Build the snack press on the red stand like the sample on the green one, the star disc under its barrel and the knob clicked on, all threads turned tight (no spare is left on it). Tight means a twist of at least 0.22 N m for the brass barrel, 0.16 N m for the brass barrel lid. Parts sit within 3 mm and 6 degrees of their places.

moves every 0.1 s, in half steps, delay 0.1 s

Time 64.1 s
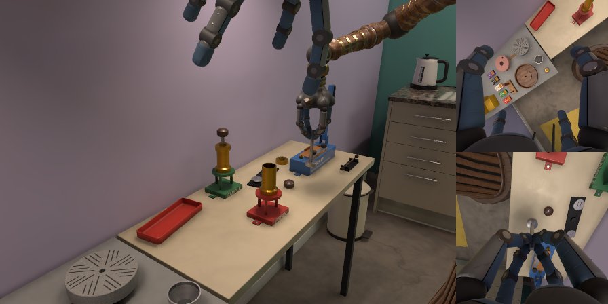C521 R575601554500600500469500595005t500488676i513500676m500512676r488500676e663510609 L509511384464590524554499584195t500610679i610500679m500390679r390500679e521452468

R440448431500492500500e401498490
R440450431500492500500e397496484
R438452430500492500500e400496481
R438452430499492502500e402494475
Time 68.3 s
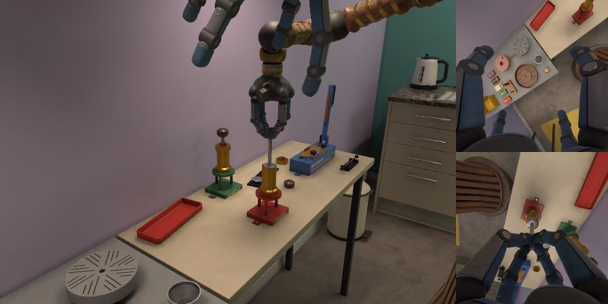C521 R533585509500600500455500589005t500488676i513500676m500512676r488500676e600510588 L509511384464590524554499584195t500610679i610500679m500390679r390500679e521452468

R503528500e501510496
R503540500e502520491
R502546497e503522493
R502548497e503522493
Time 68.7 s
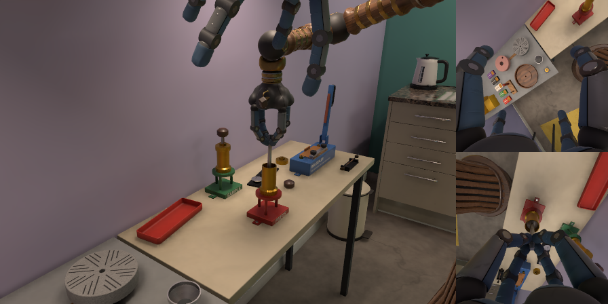C521 R533592509500600500455500589005t500488676i513500676m500512676r488500676e600512588 L509511384464590524554499584195t500610679i610500679m500390679r390500679e521452468

R503542500e505520494
R503530500e504514495
R504520498
R503512500
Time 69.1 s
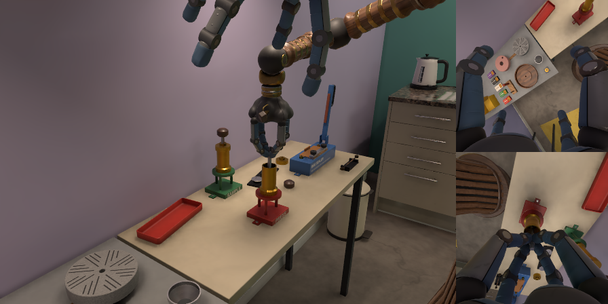C521 R533601508500600500455500589005t500488676i513500676m500512676r488500676e601516586 L509511384464590524554499584195t500610679i610500679m500390679r390500679e521452468

R502506501
hold
R503498500
hold
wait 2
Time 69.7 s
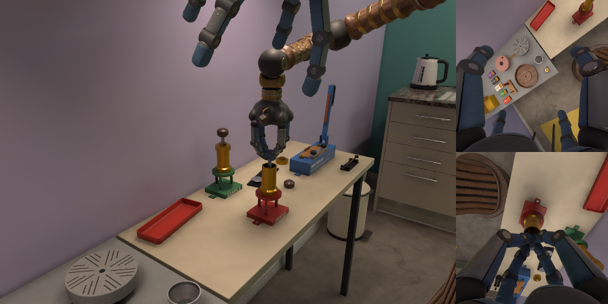C521 R533603509500600500455500589005t500488676i513500676m500512676r488500676e602518586 L509511384464590524554499584195t500610679i610500679m500390679r390500679e521452468

R501498498t500517489i473500481m500474482r526499482
Rt500506497i490500495m500491495r509500495
R503498500500498500500t500499500i501500500m500501500r499500500
Rt500499500m500501500
R503500500500498500500t500498499i501500499m500501499r499500499
R501496498t500498499i502500499m500502499r498500499
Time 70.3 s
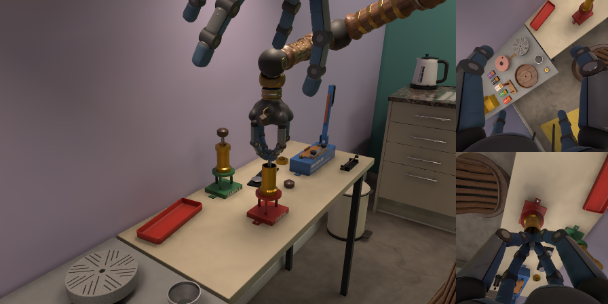C521 R533603509500600500454500589010t500485677i515500677m500514677r486500677e601518586 L509511384464590524554499584195t500610679i610500679m500390679r390500679e521452468

R501476498t500494500i506500500m500506500r494500500
R503454500500502503500t500487502i514500502m500514502r485500502
R505444507t500482502i519500502m500519502r481500502e502474514
R509446517501496506500t500480502i521500502m500521502r479500502e511472522
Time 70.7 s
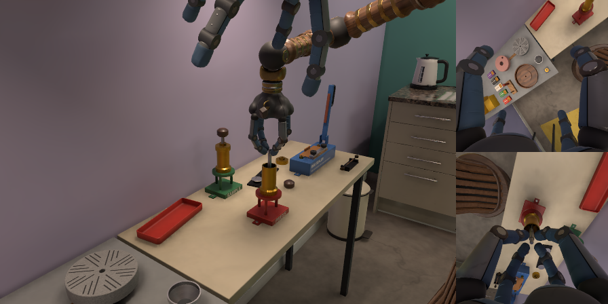C521 R533596509499600500454499589029t500475678i524500677m500523677r476500677e601516587 L509511384464590524554499584195t500610679i610500679m500390679r390500679e521452468

R515466548501490511500t500482501i519500502m500519502r481500502e542474541
R523490577505484519500i513500501m500513501r487500501e575478557
R529510595509478527500e599484562
R533522600514476534500e615488558
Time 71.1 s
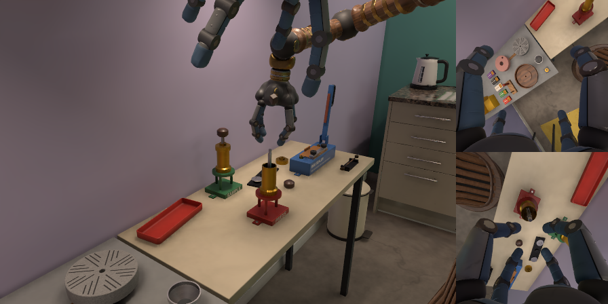C521 R536591521487599502447491584070t500455679i545500679m500544679r455500679e611510596 L508511383464590524554498584195t500610679i610500679m500390679r390500679e521452468

R533530600521474535500e612490549
R531532596527474534500e605490538
R529536592531474532500e596492528
R528538589536474529500e579492520
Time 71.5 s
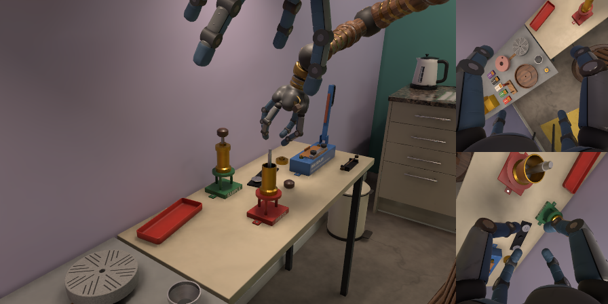C521 R542597544461591513437463568072t500454679i546500679m500546679r454500679e636507607 L509511384464590524554499584195t500610679i610500679m500390679r390500679e521452468

R527540591541476520500e556490514
R526542592540476511500e537486509
R525544597535476497500e514466511
R525544600531476484500e489444514
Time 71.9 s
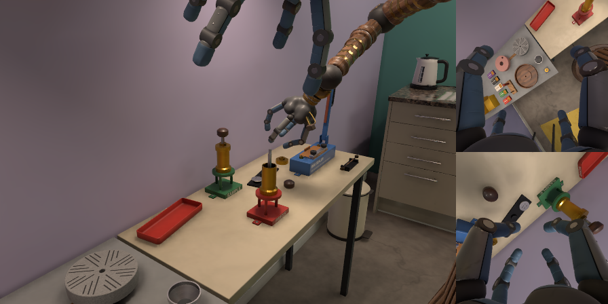C521 R547607565446579529432439541072t500454679i546500679m500546679r454500679e650505610 L509511384464590524554499584195t500610679i610500679m500390679r390500679e521452468

R522544597521476471500e477438512
R522544594511476460500e485452509
R522542592502476456500e488462506
R521542589495476455500e469454503
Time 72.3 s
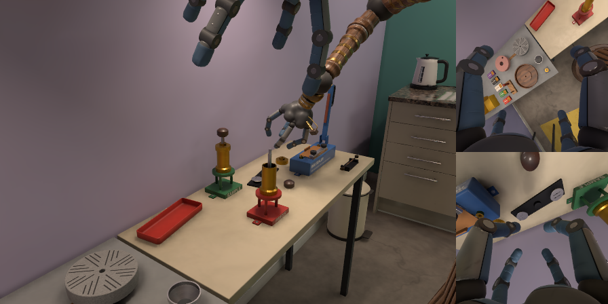C521 R553617587460586530413453518072t500454679i546500679m500546679r454500679e649494613 L509511384464590524554499584195t500610679i610500679m500390679r390500679e521452468

R517538578490478461500
R512532566487480469500e435450494
R511530560487482472500e448476492
R513534557486484473500e455500489
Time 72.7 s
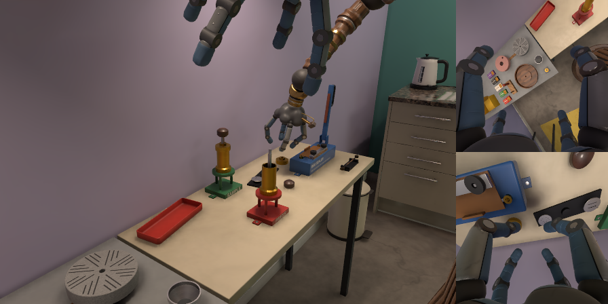C521 R557627604481596518402479505072t500454679i546500679m500546679r454500679e641483613 L509511384464590524554499584195t500610679i610500679m500390679r390500679e521452468

R515538558485484478500e463516488
R512540556485484480500e476542488
R511548550487484484500e502580488
R511552537489486488500e517600485
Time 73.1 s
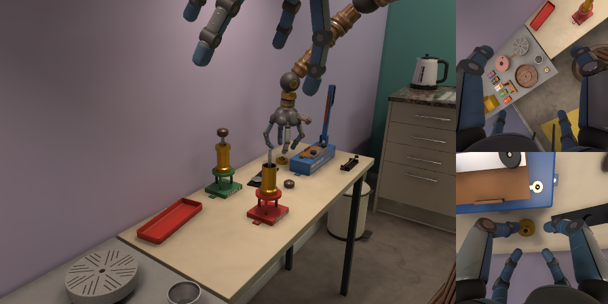C521 R560636617495600505400496494072t500454679i546500679m500546679r454500679e634486611 L509511384464590524554499584195t500610679i610500679m500390679r390500679e521452468

R511542519493490492500e515586484
R506526505498496496500e508560486
R502510497e502532491
R501500496
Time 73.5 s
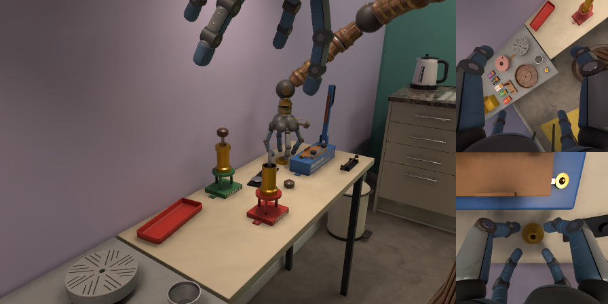C521 R561644622500600499401500488072t500454679i546500679m500546679r454500679e638503608 L509511384464590524554499584195t500610679i610500679m500390679r390500679e521452468

hold
hold
hold
hold
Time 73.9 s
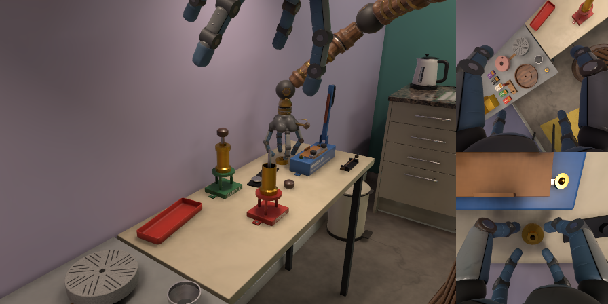C521 R561645621500600500401500488072t500454679i546500679m500546679r454500679e639504608 L509511384464590524554499584195t500610679i610500679m500390679r390500679e521452468

R500496497
hold
hold
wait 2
R500510497e502528491
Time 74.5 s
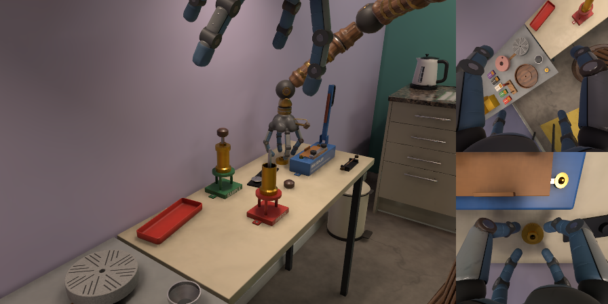C521 R561644621500600500401500488072t500454679i546500679m500546679r454500679e639504608 L509511384464590524554499584195t500610679i610500679m500390679r390500679e521452468

R498524496e504548485
R500528497
R500526497
R500520497
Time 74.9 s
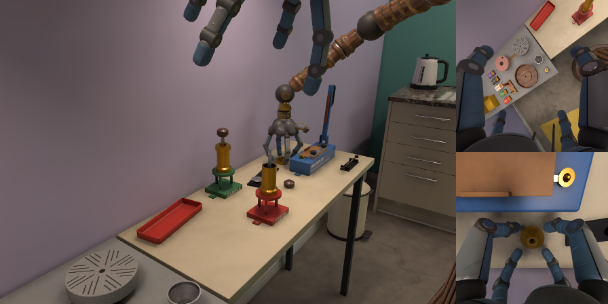C521 R561650621500600500401500488072t500454679i546500679m500546679r454500679e640511606 L509511384464590524554499584195t500610679i610500679m500390679r390500679e521452468

R501510496
R501502498
hold
hold
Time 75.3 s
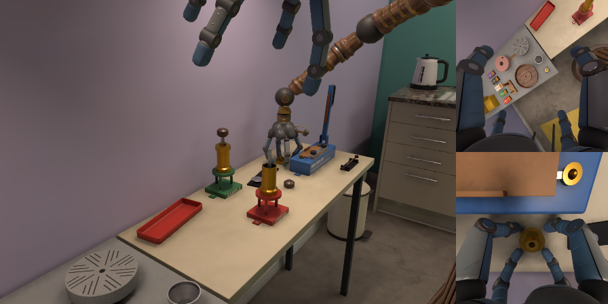C521 R561652621500600500401500488072t500454679i546500679m500546679r454500679e639513605 L509511384464590524554499584195t500610679i610500679m500390679r390500679e521452468

R501498496
hold
hold
hold
R501496496
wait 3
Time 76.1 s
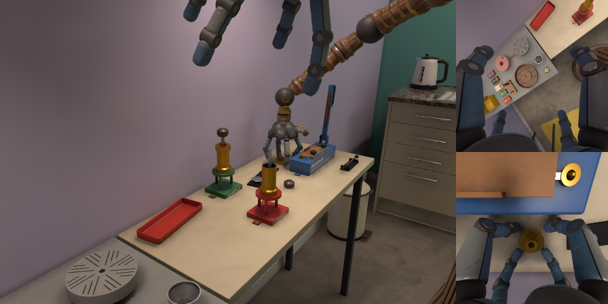C521 R561652621500600500401500488072t500454679i546500679m500546679r454500679e639513605 L509511384464590524554499584195t500610679i610500679m500390679r390500679e521452468

Rt500506500i494500500m500494500r505500500
Rt500511500i489500500m500489500r511500500
Rt500511500i488500500m500488500r512500500
Rt500504498i494500498m500494498r506500498
Rt500512494i482500492m500482492r518500492
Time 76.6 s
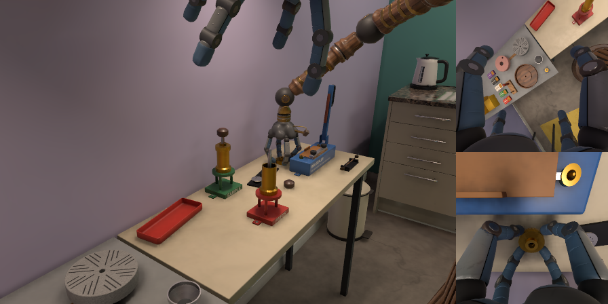C521 R561652621500600500401500488053t500464679i536500679m500536679r463500679e639513605 L509511384464590524554499584195t500610679i610500679m500390679r390500679e521452468

Rt500517492i478500489m500477489r523500489
Rt500521491i472500486m499471486r529500486
Rt500525487i466500480m499465480r535500480
R501482496500496500500i466500481r535499481
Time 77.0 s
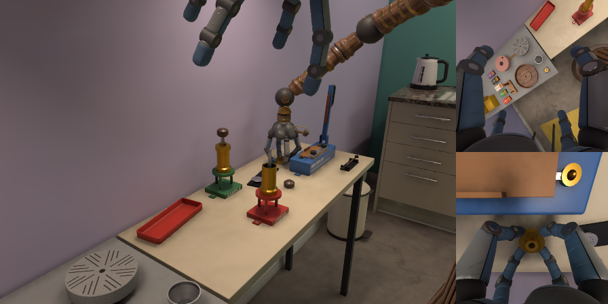C521 R561652621500600500401500488049t500466678i534500677m501534677r465501677e639513605 L509511384464590524554499584195t500610679i610500679m500390679r390500679e521452468

R499462494500492500500t500523488i468500482m499466481r533499482
R497440482500484500500i468500483m499467482
R492420463500470500500e502442520
R489414443500460500500t500522489i469500484m499468483r532499483e495434519
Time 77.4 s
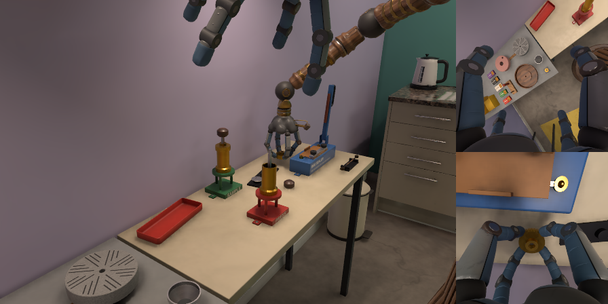C521 R560643618500600500402500479048t500466677i533500677m501534677r465501677e641508607 L509511384464590524554499584195t500610679i610500679m500390679r390500679e521452468

R485418429500454500500e492438514
R481426421498450499500e484448508
R481434418498446499500e475456503
R481440418498446499500i470500484m498469483r531498484e472458500
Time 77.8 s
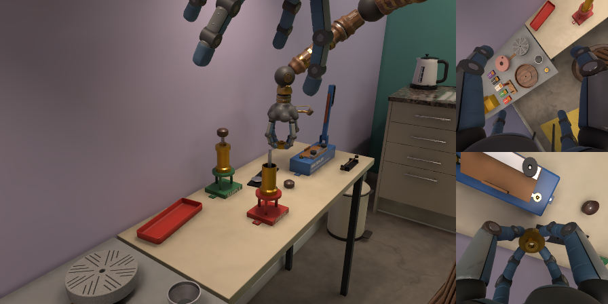C521 R556626603500600500416500445048t500466677i533500677m501534677r465501677e640494611 L509511384464590524554499584195t500610679i610500679m500390679r390500679e521452468

R482444417498446499500e464464497
R482448417498444499500e461466494
R481450418500444500500e458466492
R482452419500444500500e459470490
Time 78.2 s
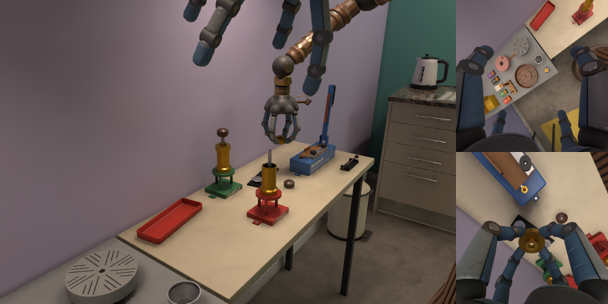C521 R552615585500600500447500415049t500466677i533500677m500534677r465500677e634484611 L509511384464590524554499584195t500610679i610500679m500390679r390500679e521452468

R484454418498444499500e456470488
R482456417498444499500e453474485
R481456415500444500500e450472483
R482458417500444500500e445474479
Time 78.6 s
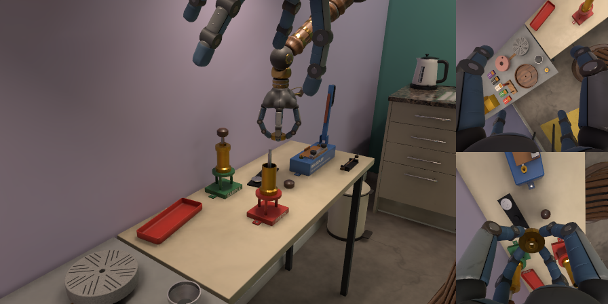C521 R548605567500600500488500401049t500466677i533500677m500534677r465500677e625476609 L509511384464590524554499584195t500610679i610500679m500390679r390500679e521452468

R482458417498444499500e446478478
R482460417498446499500e444478473
R480460413500446500500e444480471
R480462410500446500500e441484468 Le505508507
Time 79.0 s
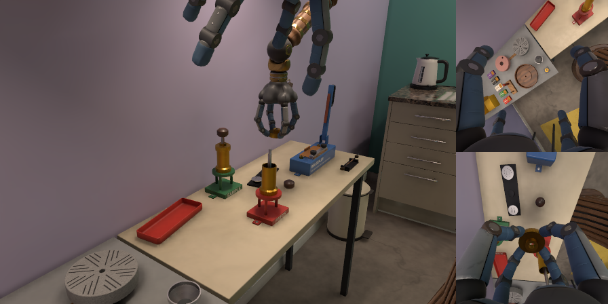C521 R543596549500600500530500405049t500466677i533500677m500534677r465500677e614470604 L509511384464590524554499584195t500610679i610500679m500390679r390500679e521452468

R481462408500446500500e442482467
R478464406499448502500e439482461
R480470400498450499500e435490456
R478472403500454500500e433494449
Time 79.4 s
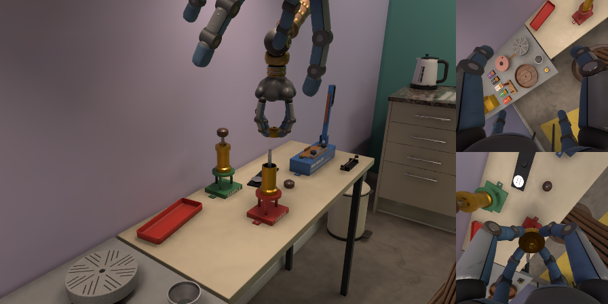C521 R538589529500600500566500425049t500466677i533500677m500534677r465500677e600465596 L509511384464590524554499584195t500610679i610500679m500390679r390500679e521452468

R480482407500460500500e439502451
R486500425498468499500e450514457
R490522451499478502500
R496534473499488502500
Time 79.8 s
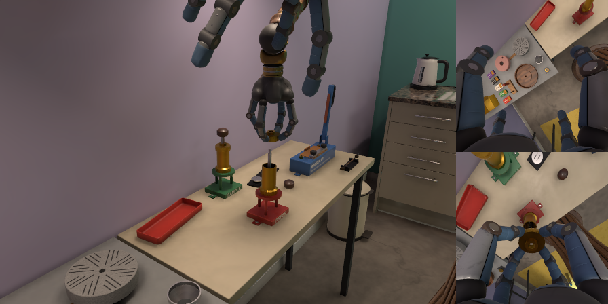C521 R533587510500600500585500447049t500466677i533500677m500534677r465500677e587465586 L509511383464590524554499584195t500610679i610500679m500390679r390500679e521452468

R502532491
R503522500
hold
hold
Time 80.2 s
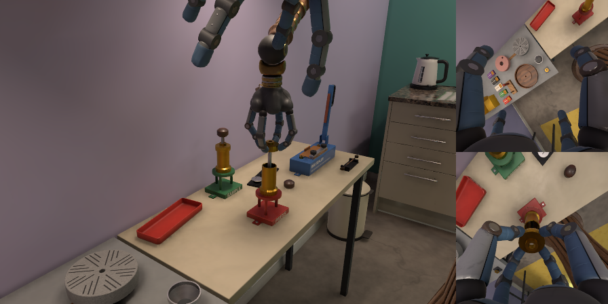C521 R533594508500600500586500450049t500466677i533500677m500534677r465500677e584471583 L509511384464590524554499584195t500610679i610500679m500390679r390500679e521452468

hold
hold
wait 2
R505498504
Rt500521490i471499485m499470484
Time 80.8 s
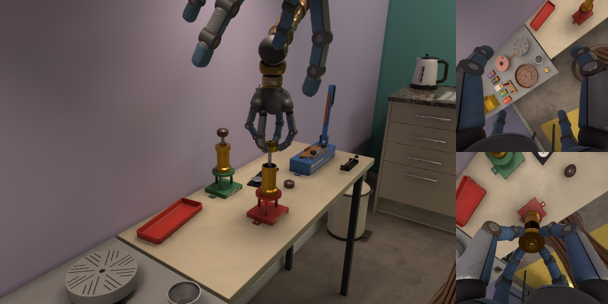C521 R533594508500600500586500450049t500466677i533500677m500534677r465500677e584471583 L509511383464590524554499584195t500610679i610500679m500390679r390500679e521452468

hold
hold
R503500500r530499484
R500506500
R499508502502498501500i472500485
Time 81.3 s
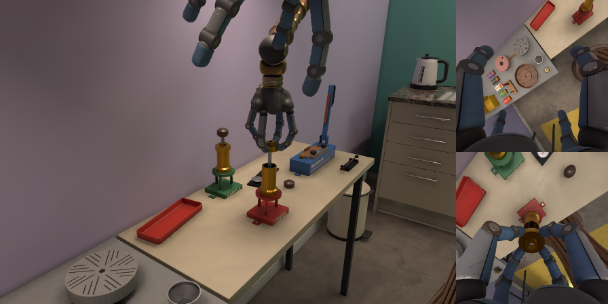C521 R533594509500600500586500450049t500466678i533500677m500534677r465500677e584471584 L509511383464590524554499584195t500610679i610500679m500390679r390500679e521452468

R502508501
R503508500
R503510500
R503510500
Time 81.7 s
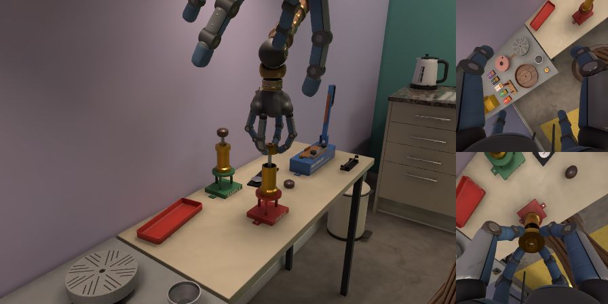C521 R533596509499600500587501450049t500466678i533500677m500534677r465500677e584473583 L509511383464590524554499584195t500610679i610500679m500390679r390500679e521452468

R503508500
R503508500
R503508500
R503508500
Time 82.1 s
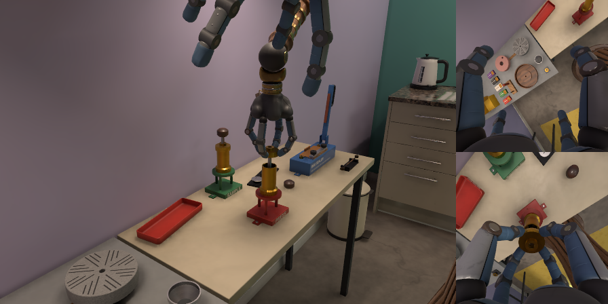C521 R533599509500600500587501450049t500466678i533500677m500534677r465500677e584475583 L509511383464590524554499584195t500610679i610500679m500390679r390500679e521452468

R503508500e493508492
R501510498e493508492
R500508500e495508493
R502508501
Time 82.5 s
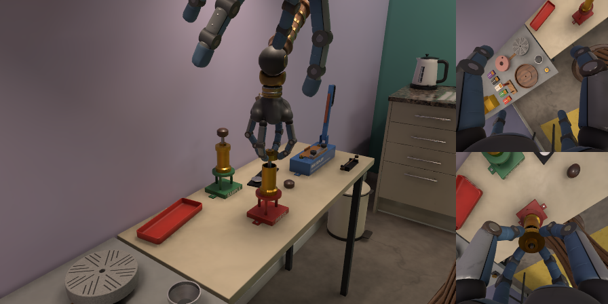C521 R533601509500600500587501450049t500466678i533500677m500534677r465500677e583476582 L509511384464590524554499584195t500610679i610500679m500390679r390500679e521452468

R504510501
R504510501
R503508500
R503508500
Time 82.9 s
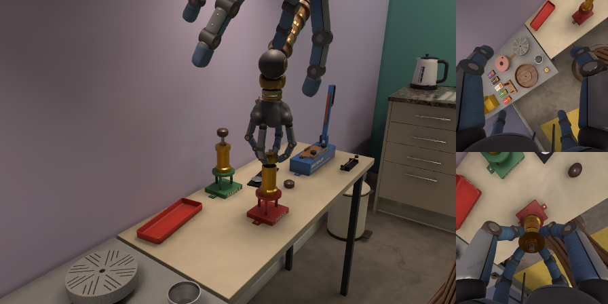C521 R533604509499600500587501450049t500466678i533500677m500534677r465500677e583477582 L509511383464590524554499584195t500610679i610500679m500390679r390500679e521451468

R503508500
R501508498
R501508498
R503510500
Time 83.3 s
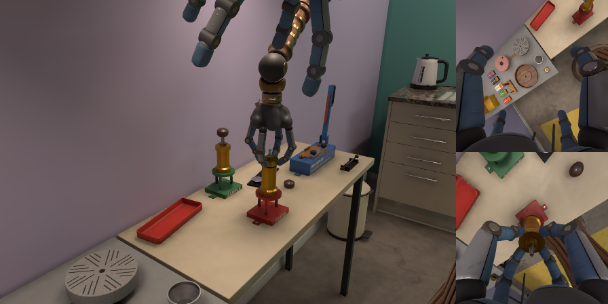C521 R533606509500600500587501450049t500466678i533500677m500534677r465500677e583479581 L509511383464590524554499584195t500610679i610500679m500390679r390500679e521451468

R503510500
R503508500
R503508500
R503506500
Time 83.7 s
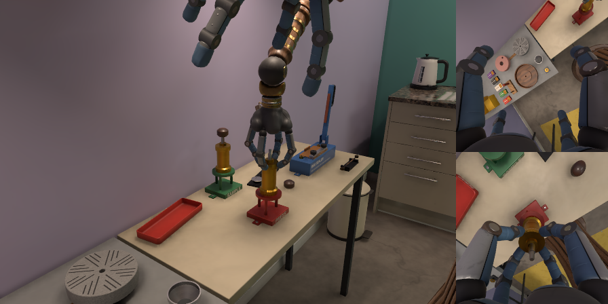C521 R533609509499600500587501450049t500466678i533500677m500534677r465500677e582481581 L509511383464590524554499584195t500610679i610500679m500390679r390500679e521451468

R503498500
hold
hold
hold
hold
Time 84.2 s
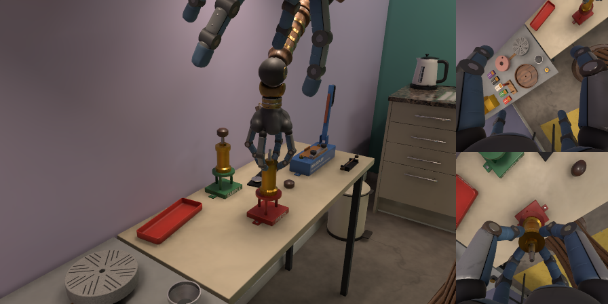C521 R533609509499600500587501450049t500466678i533500677m500534677r465500677e582482581 L509511383464590524554499584195t500610679i610500679m500390679r390500679e521451468

hold
R503498500500542500500
R503498500500584500500t500521489i472499485r530498484e511530506
R502498501500598500500
R502500501500598500500e517532511
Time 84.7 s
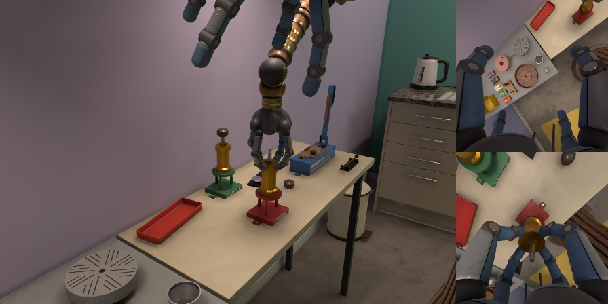C521 R533609509500600500567501426049t500466678i533500677m500534677r465500677e584485582 L509511383464590524554499584195t500610679i610500679m500390679r390500679e521451468

R502500501500598500500
R502498501500600500500e518534509
R502498501499600502500
R502500501500598500500e519536508
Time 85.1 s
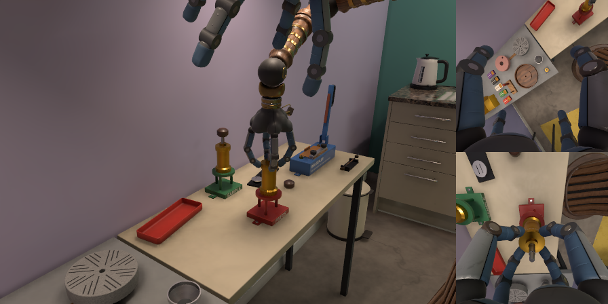C521 R533609509500600500497500400049t500466677i534500677m500534677r465500677e588492584 L509511383464590524554499584195t500610679i610500679m500390679r390500679e521451468

R502500501500598500500t500522489i471499485m498469484r531497484
R502500501502598501500e517542501
R502498501502598501500
R502500501499598502500e522542502
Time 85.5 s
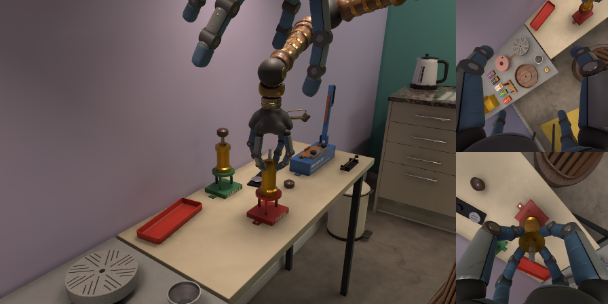C521 R533609509500600500429500429048t500466677i534500677m501534677r465500677e592501585 L509511383464590524554499584195t500610679i610500679m500390679r390500679e521451468

R503500502499598502500
R503500502502598501500e522546497
R503500502502598501500
R503500502500598500500e522546495
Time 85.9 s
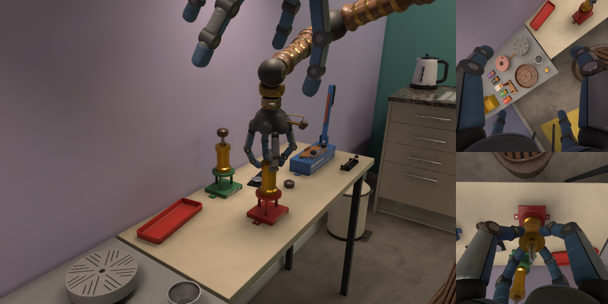C521 R533609509500600500400500497048t500466677i534500677m501534677r466500677e597511586 L509511383464590524554499584195t500610679i610500679m500390679r390500679e521451468

R504500501500598500500t500521489i471500485m497470484r530497484
R504500501502598501500e524550489
R504500501502598501500
R504500501502598501500e525552484
